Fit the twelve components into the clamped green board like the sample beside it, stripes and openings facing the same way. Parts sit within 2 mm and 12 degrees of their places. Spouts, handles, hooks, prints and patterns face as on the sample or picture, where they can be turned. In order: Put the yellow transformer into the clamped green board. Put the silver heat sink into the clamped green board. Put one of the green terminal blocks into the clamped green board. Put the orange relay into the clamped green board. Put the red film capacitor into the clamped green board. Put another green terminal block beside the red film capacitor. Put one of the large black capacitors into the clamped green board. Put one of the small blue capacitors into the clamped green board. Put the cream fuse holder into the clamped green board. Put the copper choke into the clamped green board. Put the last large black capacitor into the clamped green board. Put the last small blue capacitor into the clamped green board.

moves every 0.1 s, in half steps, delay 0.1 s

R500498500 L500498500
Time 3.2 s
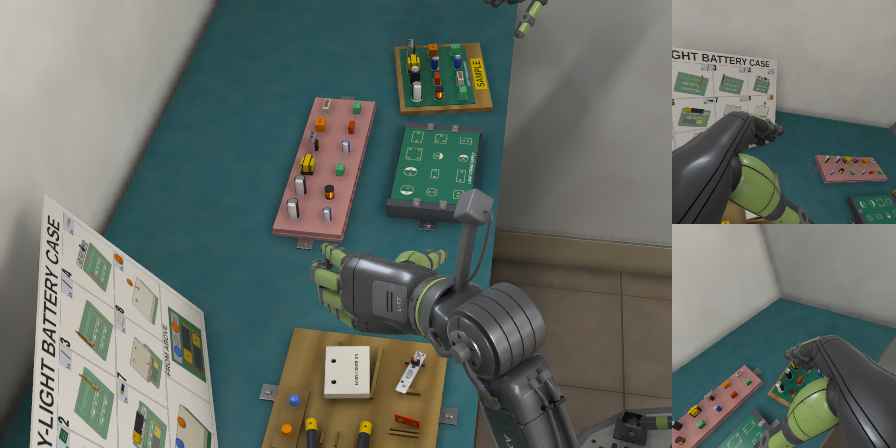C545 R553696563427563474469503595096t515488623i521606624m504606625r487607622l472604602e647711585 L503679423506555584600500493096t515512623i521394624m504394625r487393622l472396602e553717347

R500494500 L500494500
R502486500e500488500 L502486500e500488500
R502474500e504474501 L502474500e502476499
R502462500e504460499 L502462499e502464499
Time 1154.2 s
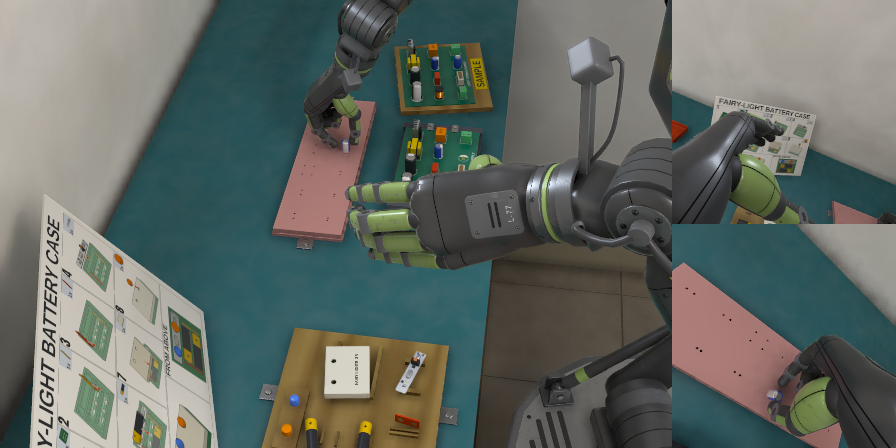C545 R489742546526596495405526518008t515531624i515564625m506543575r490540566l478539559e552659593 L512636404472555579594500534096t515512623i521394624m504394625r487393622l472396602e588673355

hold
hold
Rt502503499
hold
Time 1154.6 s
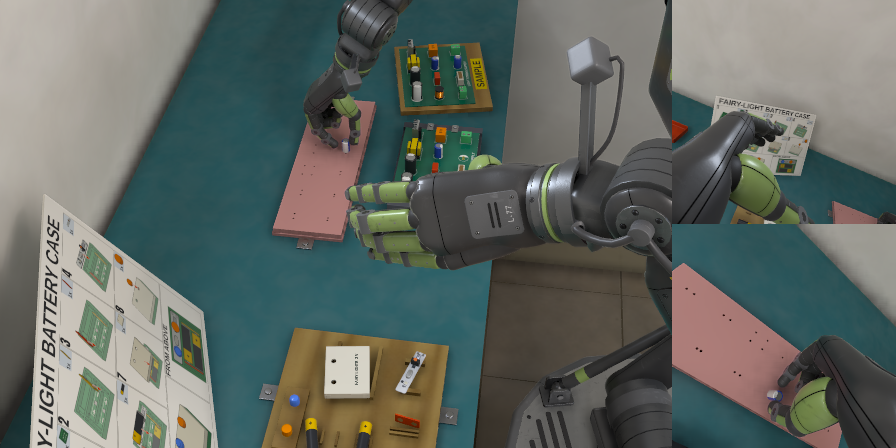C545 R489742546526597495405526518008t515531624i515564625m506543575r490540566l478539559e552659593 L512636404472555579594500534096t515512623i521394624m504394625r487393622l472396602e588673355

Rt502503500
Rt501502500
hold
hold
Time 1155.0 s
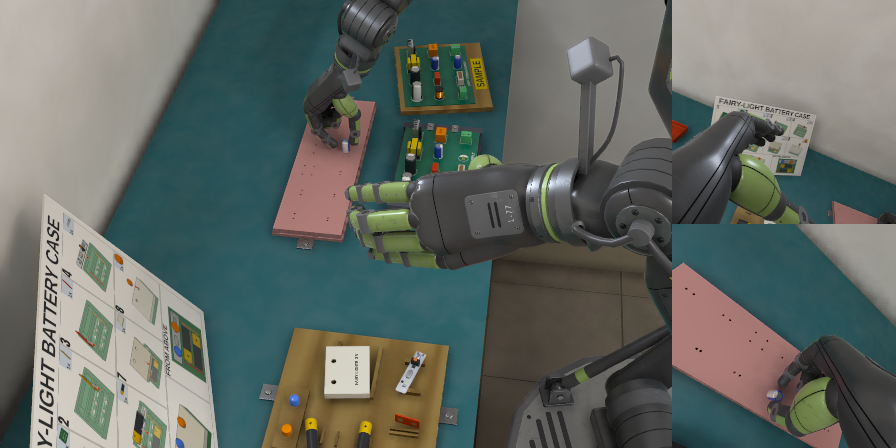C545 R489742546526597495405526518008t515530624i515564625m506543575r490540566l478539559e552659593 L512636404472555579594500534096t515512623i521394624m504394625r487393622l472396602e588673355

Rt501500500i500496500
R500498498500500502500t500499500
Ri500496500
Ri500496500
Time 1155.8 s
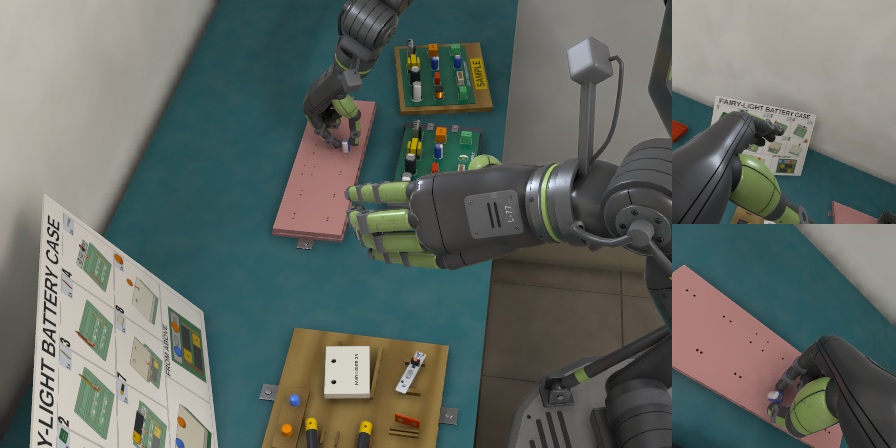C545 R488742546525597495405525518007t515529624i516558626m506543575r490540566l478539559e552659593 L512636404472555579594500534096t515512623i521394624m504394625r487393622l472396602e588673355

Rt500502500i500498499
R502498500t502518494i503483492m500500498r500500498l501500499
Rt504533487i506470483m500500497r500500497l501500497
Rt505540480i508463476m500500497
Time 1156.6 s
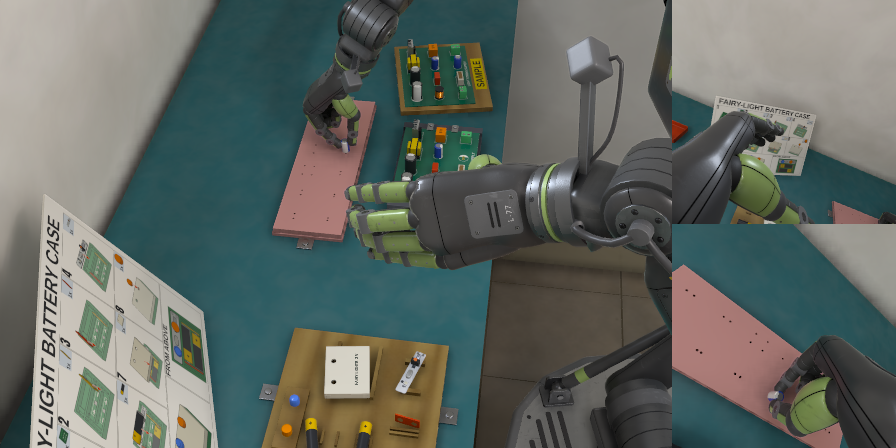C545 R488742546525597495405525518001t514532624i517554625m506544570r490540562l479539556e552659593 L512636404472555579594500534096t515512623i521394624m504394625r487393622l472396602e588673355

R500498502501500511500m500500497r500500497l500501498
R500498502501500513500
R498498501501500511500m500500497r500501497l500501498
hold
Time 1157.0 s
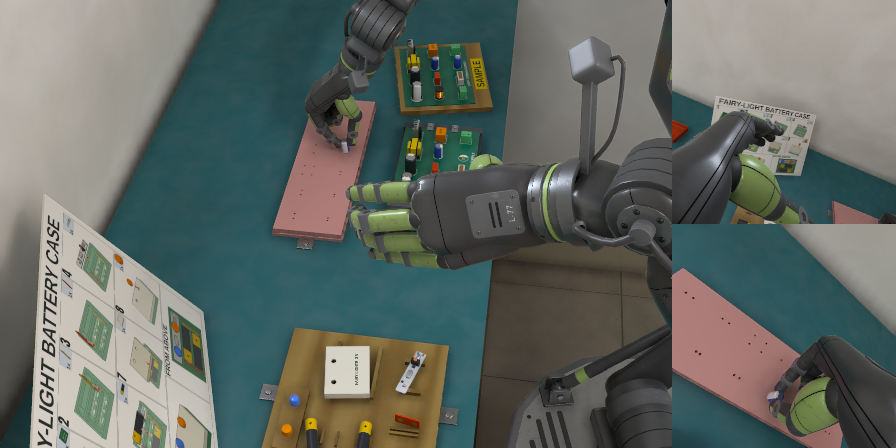C545 R488742546518598495403519518001t514533623i517554625m507544567r490540559l479540553e554660594 L512636404472555579594500534096t515512623i521394624m504394625r487393622l472396602e588673355

hold
Rm500501498r500501499l500501499
R495500503500500500500
R493500502499500498500
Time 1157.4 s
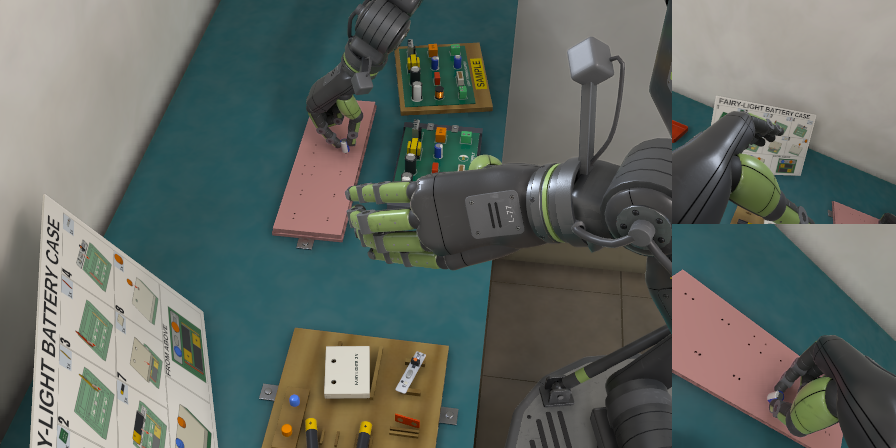C545 R488742546517599496403517518001t514533623i517554625m507544564r490541557l478541552e554660594 L512636404472555579594500534096t515512623i521394624m504394625r487393622l472396602e588673355

R491500504499500496500t507538481r499501499
R491500504499500496500
hold
R491498502500500500500
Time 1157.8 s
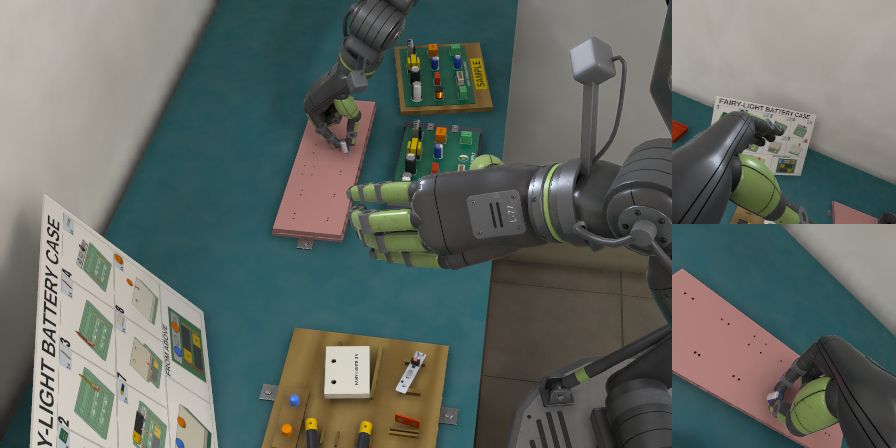C545 R488742546520598495404521518002t514532624i517553625m507545563r490542556l478542551e553660593 L512636404472555579594500534096t515512623i521394624m504394625r487393622l472396602e588673355

R493498502
hold
hold
R491500504500500498500
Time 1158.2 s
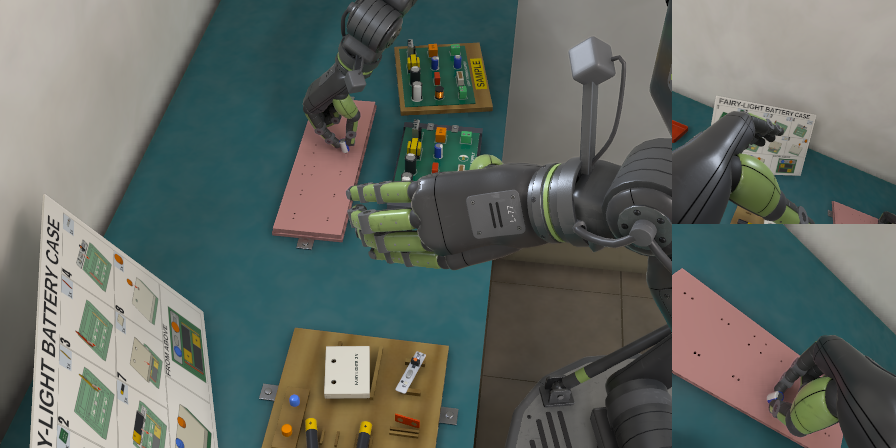C545 R488742546521598495404521518002t515532624i517553625m507545563r490542556l478542551e553660593 L512636404472555579594500534096t515512623i521394624m504394625r487393622l472396602e588673355

R488500505500500494500
R488500505498500493500t507539480i508465477r500501500
R486500505498502493500
hold
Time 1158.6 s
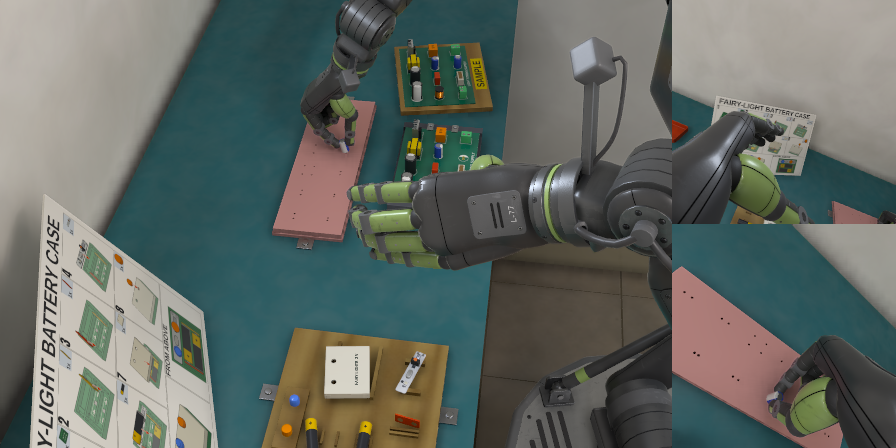C545 R487742546524597494405525517002t515532624i517553625m507545563r490542556l478542551e552660592 L513636404472555579594500534096t515512623i521394624m504394625r487393622l472396602e588673355

hold
hold
R488498505500500500500
R486498505499500496500
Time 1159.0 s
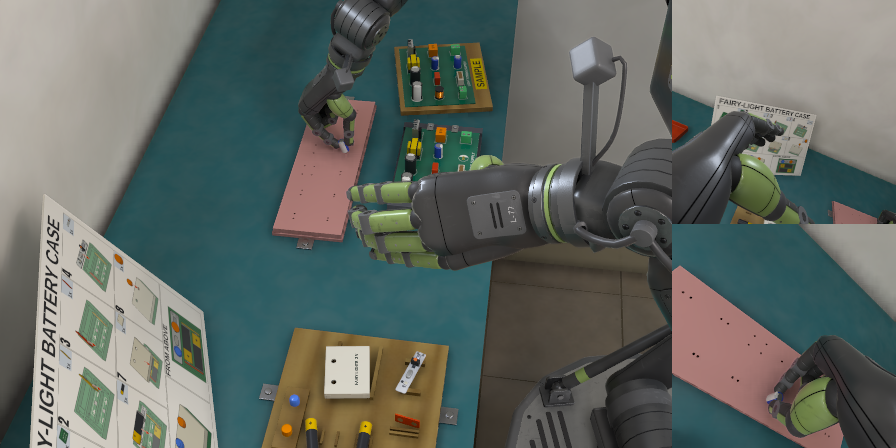C545 R487742546528596493406528518002t515531624i517552625m507545563r490543556l478542551e551660591 L512636404472555579594500534096t515512623i521394624m504394625r487393622l472396602e588673355

R486500505499500496500
R486500507499500498500
R486498505i507467479
hold
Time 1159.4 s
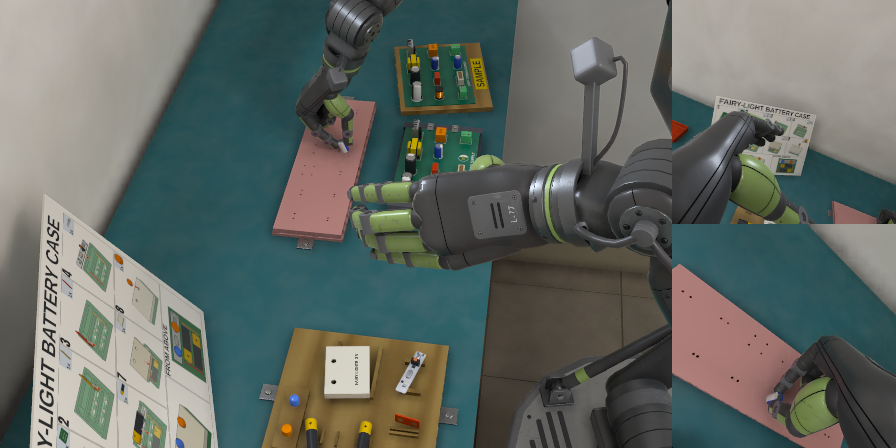C545 R487743546532595493407533517002t515531624i517552624m507545563r490543556l478542551e550661590 L513636404472555579594500534096t515512623i521394624m504394625r487393622l472396602e588673355

R488498505
hold
hold
R486498505500500500500
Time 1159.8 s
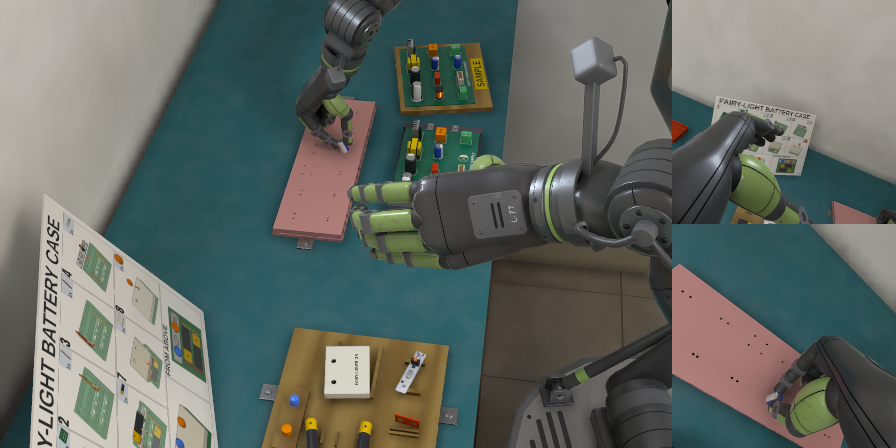C545 R487743546532594493407533517002t515531624i517552625m507545563r490543556l478542551e550661590 L513636404472555579594500534096t515512623i521394624m504394625r487393622l472396602e588673355

R484500506501500496500e491494487
R482500506499502496500
R482500506499502498500
Rt505541480i507466477
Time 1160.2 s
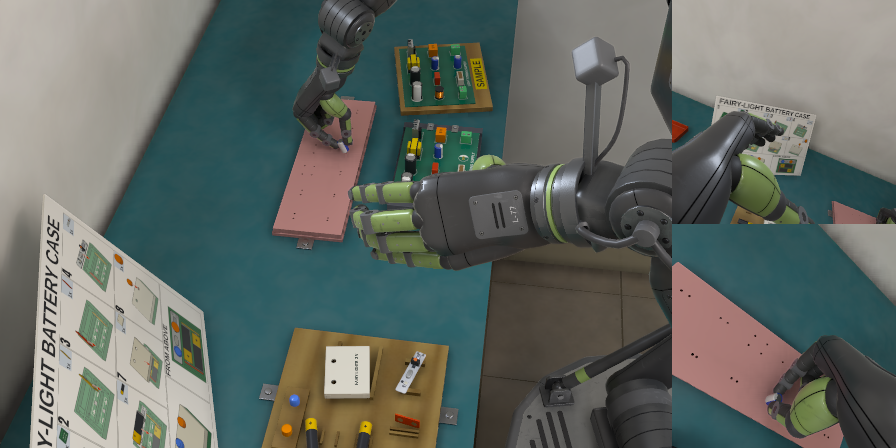C545 R486743546536593492409537517003t515530624i517551624m507545563r490543556l478542551e548660588 L513636404472555579594500534096t515512623i521394624m504394625r487393622l472396602e588673355

hold
hold
R484498506
R482498506500500502500
R480498505
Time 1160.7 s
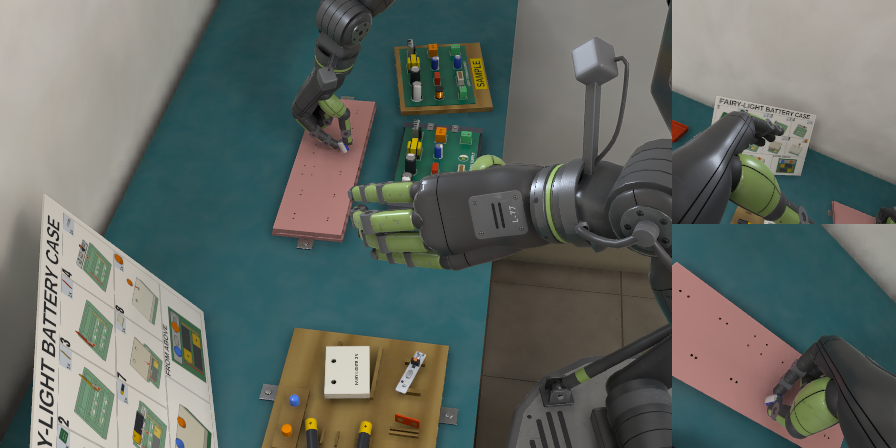C545 R486743546537593492409538517003t515529624i517549624m507545563r490543556l478542551e548660588 L513636404472555579594500534096t515512623i521394624m504394625r487393622l472396602e588673355

R480498505
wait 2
R480498505
R478498507501500502500
R478498507
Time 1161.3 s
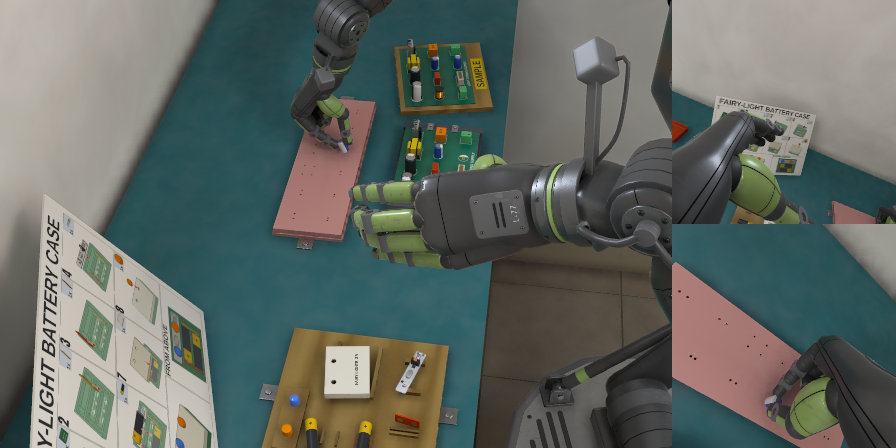C545 R485743546538592492409539517004t515527624i518548623m507545563r490543556l478542551e548661587 L513636404472555579594500534096t515512623i521394624m504394625r487393622l472396602e588673355

R478498507
R478498507499500504500
hold
Ri506473480
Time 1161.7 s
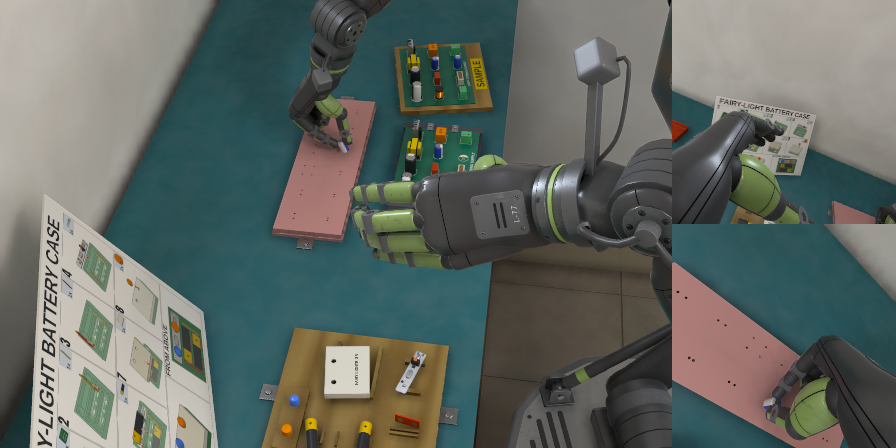C545 R485743546539592492410539517005t515525625i518545623m507545563r490543556l478542551e547661587 L513636404472554579594500534096t515512623i521394624m504394625r487393622l472396602e588673355

hold
Rt506547478
hold
R478498507
R476498506500502502500
R476500506
hold
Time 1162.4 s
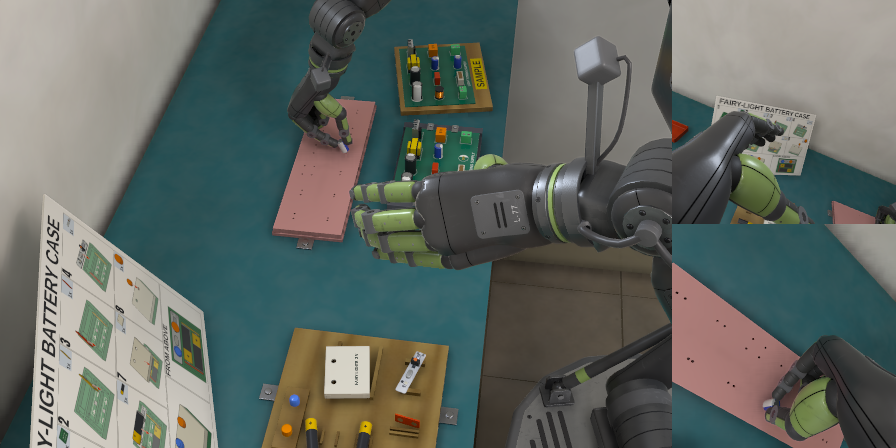C545 R484743547539592492410540517006t515523625i518544622m507545563r490543556l478542551e547661586 L513636404472554579594500534096t515512623i521394624m504394625r487393622l472396602e588673355

hold
R480500505i505479484
Ri504481486
hold
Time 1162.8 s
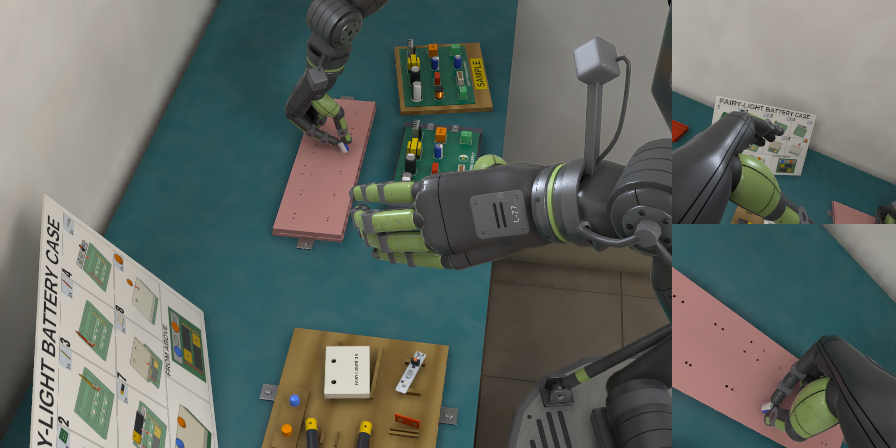C545 R483743547539592492410539517006t514520625i519538619m507545563r490543556l478542551e546661586 L513636404472555579594500534096t515512623i521394624m504394625r487393622l472396602e588673355

R484500504500500502500
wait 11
R486500505t502529493i502490493
R488500505t501500500i500500499
R491498504t500498499i500502500
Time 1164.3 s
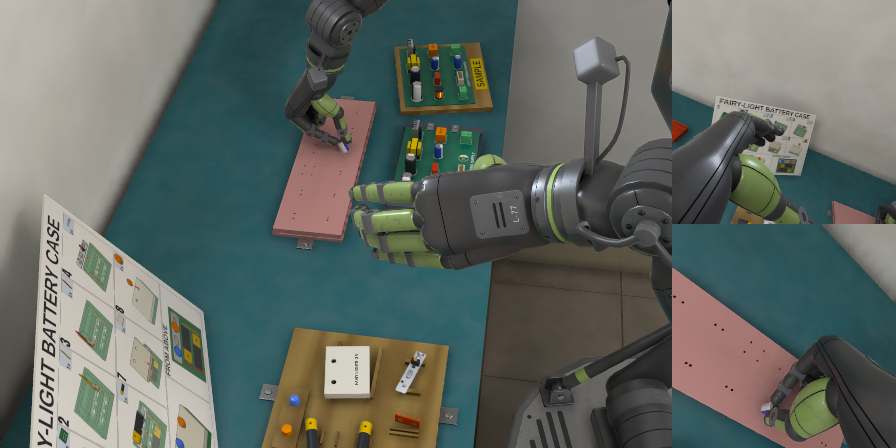C545 R483743547539592492410539517007t514520625i519538619m507545563r490543556l478542551e546661586 L513636404472555579594500534096t515512623i521394624m504394625r487393622l472396602e588673355

Rt500497499i499506501
R498496501i497516505m500499503r500499502l500499501
R502494500t501508499i497520505m500499506r500498504l501497503
R506492500t501514499i497519505m500499503r500499503l500499503
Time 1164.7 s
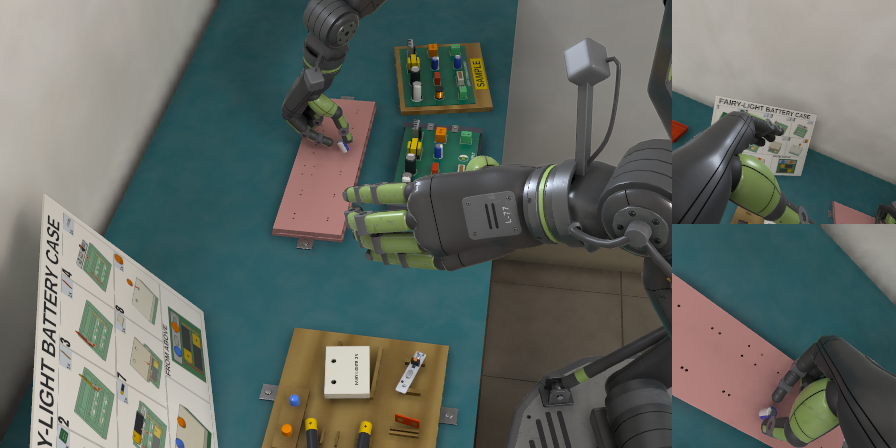C545 R482743547538592492410539517017t514511625i518543619m507544564r490543556l478542551e546661586 L512636404472555579594499534096t515512623i521394624m504394625r487393622l472396602e588673355

Rt501517498i498513503m500500506r500499506l501499505
Rt502517498i499508502m500500505l501499504
Rt501517498r500499505l501499504
Rt502517498r500500502
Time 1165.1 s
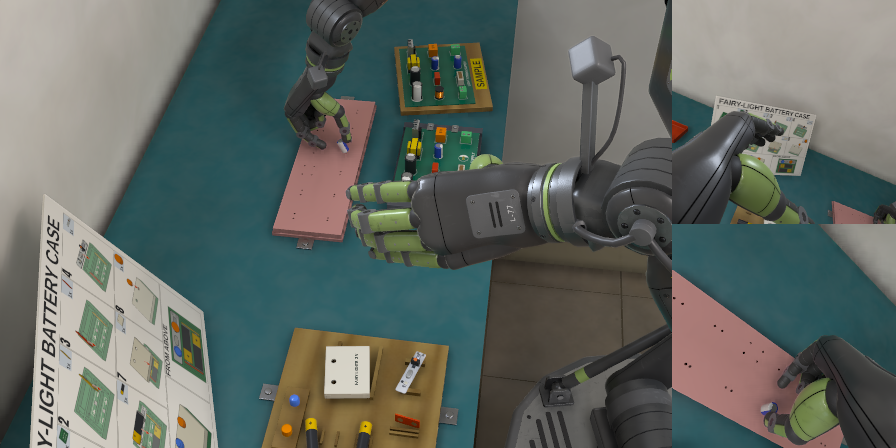C545 R483743547538592492409539517020t514519625i516563625m507543571r490541563l479540557e547661587 L512636404472555579594500534096t515512623i521394624m504394625r487393622l472396602e588673355

Rt502518497m499500502r500500502l500500502
Rt502518497
Rt503519496i500501500
Rt503520496
Rt503521496
Rt503522495
Rt503522495
Rt503523494i499500500
Rt504523494
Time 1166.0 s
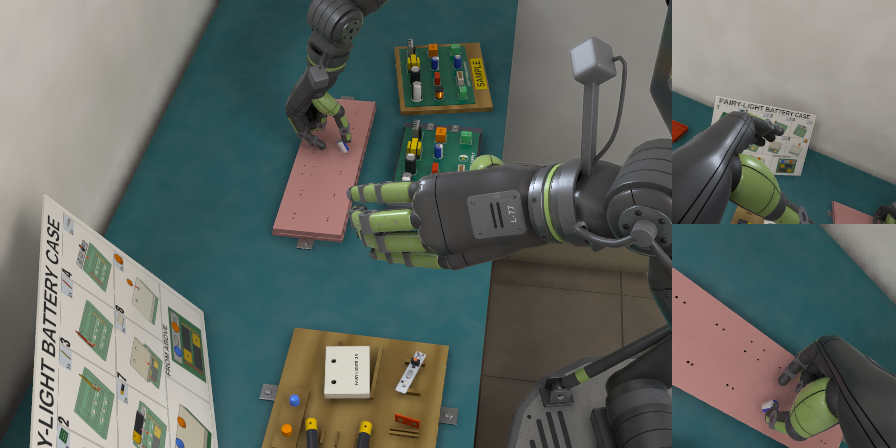C545 R484742546539592492410540517017t514522625i515566625m506543574r490540566l479539560e547661586 L513636404472555579594500534096t515512623i521394624m504394625r487393622l472396602e588673355

Rt504524494
Rt504524494
Rt504525493
hold
Rt505525493
Rt505526493
hold
Rt505526492
Rt505526492
Rt505527492
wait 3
Rt505527492
hold
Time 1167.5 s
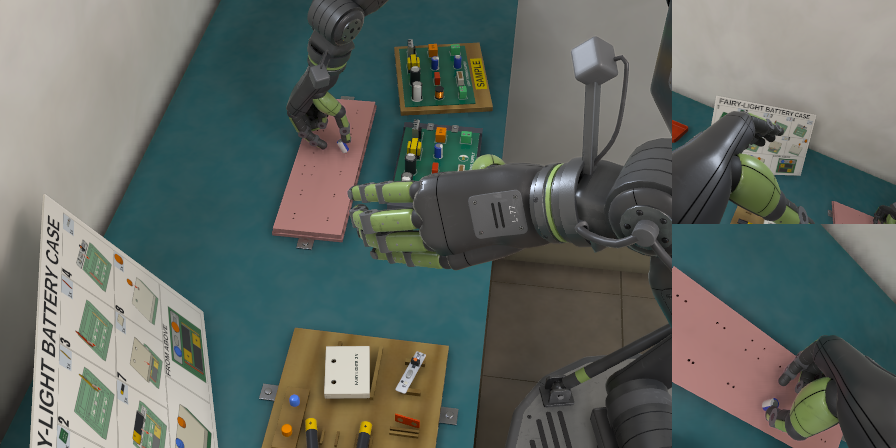C545 R484742546539592492410540517016t515524625i515566625m506543574r490540566l479539560e547661587 L513636404472555579594500534096t515512623i521394624m504394625r487393622l472396602e588673355

hold
hold
hold
hold
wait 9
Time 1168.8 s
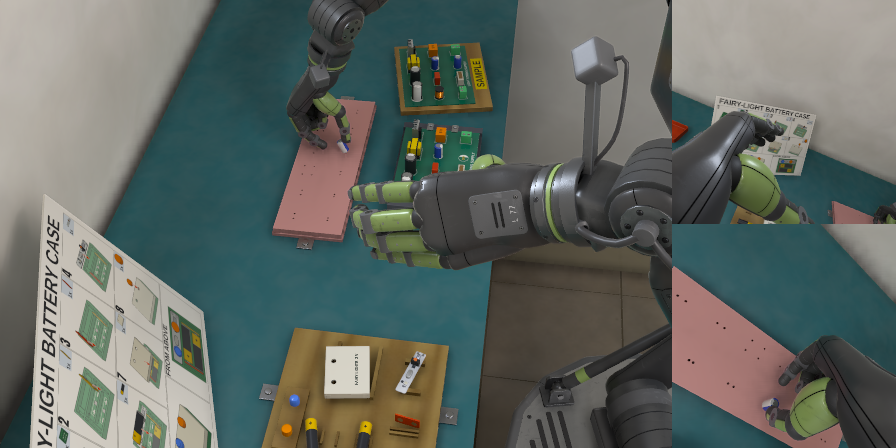C545 R484742546539592492410540517016t515524625i515566625m506543574r490540566l479539560e547661587 L513636404472555579594500534096t515512623i521394624m504394625r487393622l472396602e588673355

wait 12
Rt506527491
hold
hold
Rt505527492
hold
Rt505526492
hold
hold
hold
hold
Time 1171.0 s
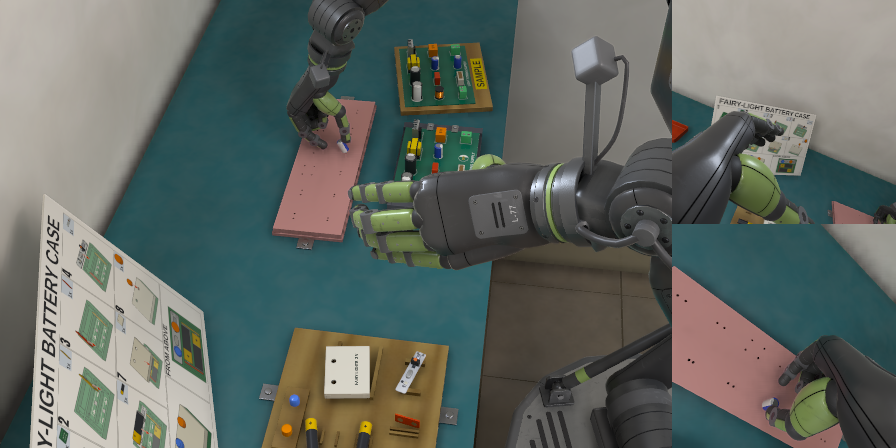C545 R484742546539592492410540517015t515525625i515566625m506543574r490540566l479539560e547661587 L513636404472555579594500534096t515512623i521394624m504394625r487393622l472396602e588673355

hold
hold
Rt505525492
Rt505525493
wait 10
R496500501
R500498500
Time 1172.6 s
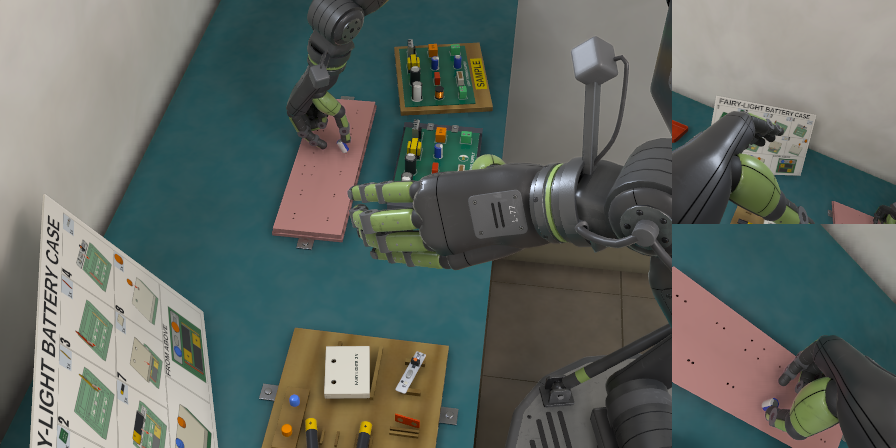C545 R484742546539592492410540517016t515524625i515566625m506543574r490540566l479539560e547661587 L513636404472555579594500534096t515512623i521394624m504394625r487393622l472396602e588673355

R502498500
R502496500
R500498500t504520493
R498498500t504517494
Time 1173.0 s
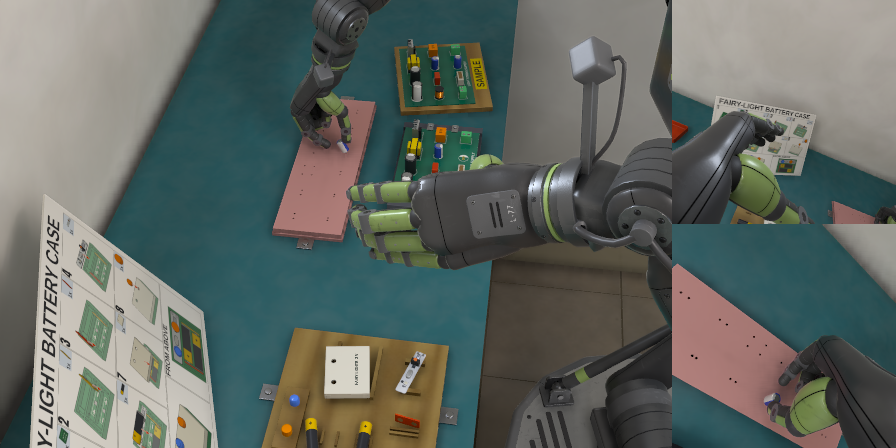C545 R486742546539592492410540517009t515531624i515566625m506543574r490540566l479539560e548660588 L512636404472555579594500534096t515512623i521394624m504394625r487393622l472396602e588673355

Rt504515495
Rt504513495
Rt503512496
Rt503511497
Rt503510497
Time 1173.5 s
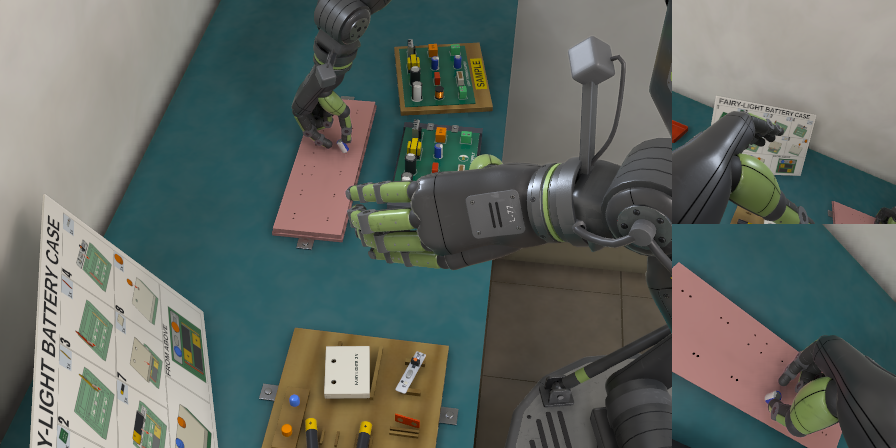C545 R486742546539592492410539517008t515532623i515566625m506543574r490540566l479539560e548660588 L512636404472555579594500534096t515512623i521394624m504394625r487393622l472396602e588673355

Rt503509497
Rt503508498
Rt503507498
R498498500t503506498
Rt503506498
Rt503505499
R498498500t502504499
Rt502503499
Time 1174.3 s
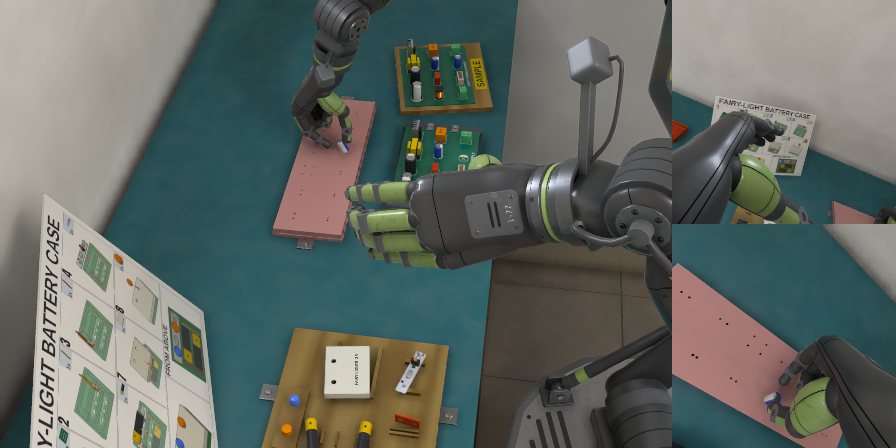C545 R486742546538592492410539517011t516529624i515566625m506543574r490540566l479539560e548660588 L512636404472555579594500534096t515512623i521394624m504394625r487393622l472396602e588673355

Rt502503499
Rt502503500
Rt502502500
hold
Rt502502500
Rt502501500
hold
Rt501501500
Rt501501500
Rt501500500
hold
Rt501500500
hold
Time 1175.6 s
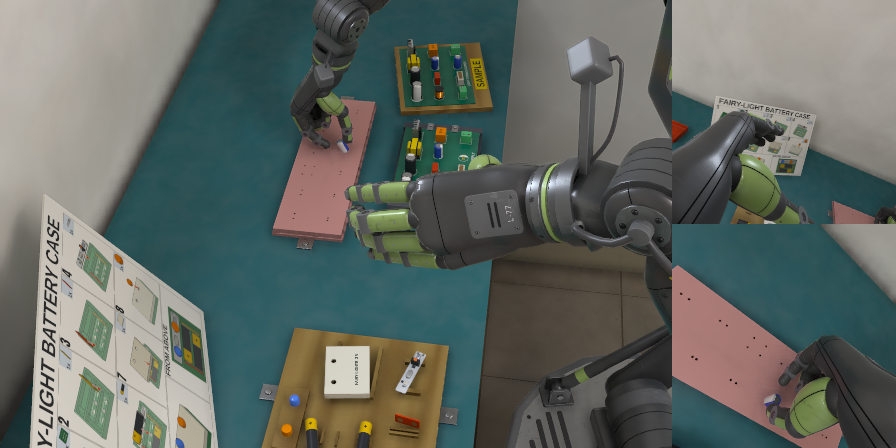C545 R486742546538592492409539517013t516527625i515566625m506543574r490540566l479539560e548660588 L512636404472555579594500534096t515512623i521394624m504394625r487393622l472396602e588673355

Rt501500500
hold
Rt500499500
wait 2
Rt499502500
hold
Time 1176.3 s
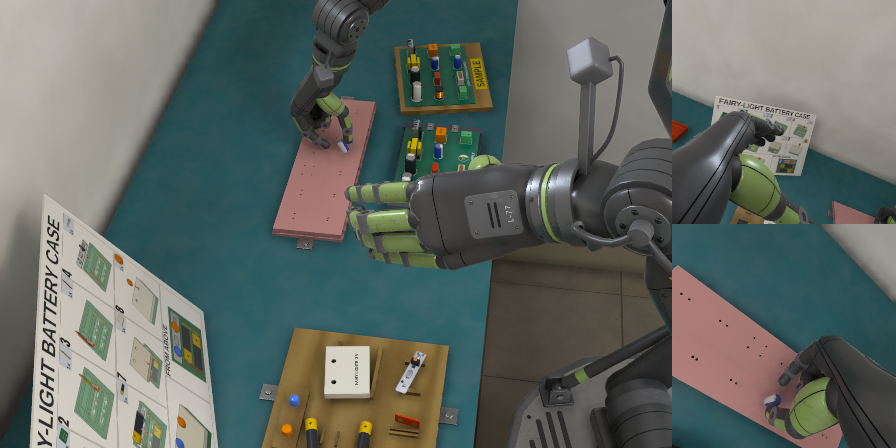C545 R486742546538592492409539517013t515527625i515566625m506543574r490540566l479539560e548660588 L512636404472555579594500534096t515512623i521394624m504394625r487393622l472396602e588673355

Rt499499500i500503500
R504496501
R506496501t500498499
R508496500t500499500
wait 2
